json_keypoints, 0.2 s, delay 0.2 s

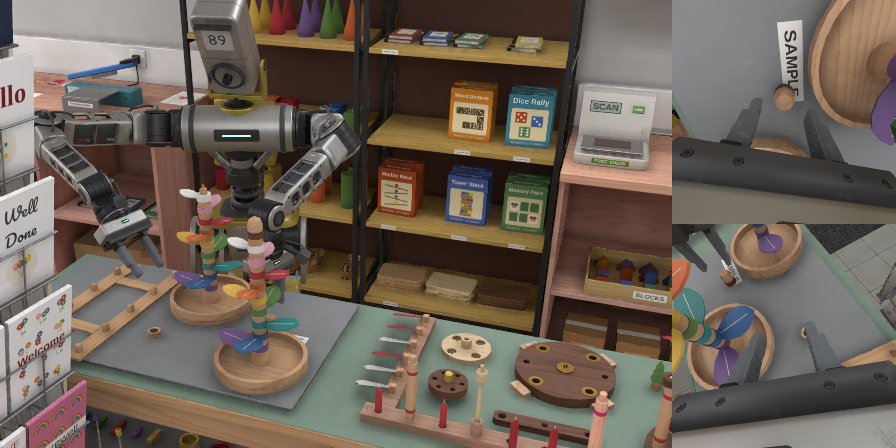R 545 -150 1014, 44 58 -69, 80 -61 0, 48. L 577 116 942, 1 0 -100, 79 -62 0, 50. Base. Camera 2018 259 1800, -91 0 -42, 0 100 0
{"right": {"points": [492.0, -219.0, 1096.5, 517.6, -129.0, 1014.0, 571.8, -170.4, 1013.9]}, "left": {"points": [576.1, 115.7, 1061.8, 604.4, 94.3, 941.9, 549.1, 137.6, 941.7]}, "base": [0.0, 0.0, 0.000]}

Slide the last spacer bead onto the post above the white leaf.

{"right": {"points": [534.6, -213.4, 1022.3, 561.0, -123.7, 939.7, 614.8, -165.7, 939.4]}, "left": {"points": [576.2, 115.8, 1061.7, 604.4, 94.4, 941.8, 549.1, 137.6, 941.6]}, "base": [-0.1, 0.0, 0.000]}
